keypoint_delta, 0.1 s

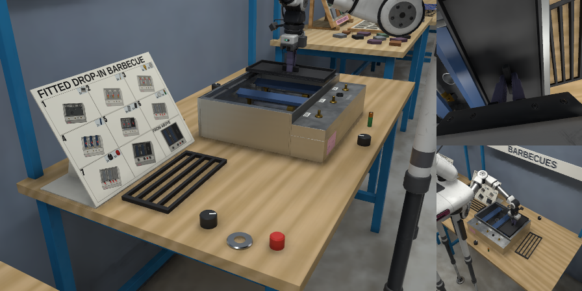R 247 390 1490, -2 100 1, 50 0 86, 12. Base. Camera 543, -1 42 91, 100 2 0

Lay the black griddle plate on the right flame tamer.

R502504498502500512490500492 B500500500
